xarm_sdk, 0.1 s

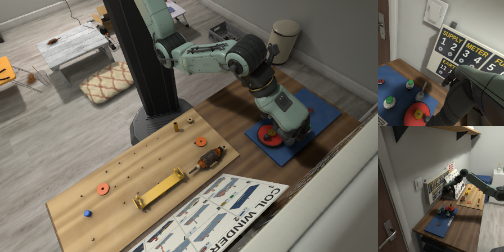R 645 353 154, -6 19 -98, 86 50 5, 68, tips 20 -5 149, 19 112 151, 8 52 89, -13 49 79. Base. Camera 902 35 673, -54 9 -84, 23 97 -5
arm.set_servo_cartesian([644.5, 353.2, 153.7, 177.3, -11.4, 120.7])
arm.set_gripper_position(504)
arm.move_thumb(19.9, -5.5, 148.7)
arm.move_index(19.4, 111.8, 150.7)
arm.move_middle(8.2, 52.1, 89.5)
arm.move_ring(-13.4, 48.5, 79.4)
base.move(0.0, 0.0, 0.0)

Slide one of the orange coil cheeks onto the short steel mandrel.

arm.set_servo_cartesian([645.3, 301.0, 144.5, 177.6, -10.4, 119.1])
arm.set_gripper_position(414)
arm.move_thumb(19.9, 5.5, 148.7)
arm.move_index(19.4, 105.8, 149.7)
arm.move_middle(8.2, 52.1, 89.2)
arm.move_ring(-13.4, 48.5, 79.5)
base.move(0.1, 0.0, 0.0)
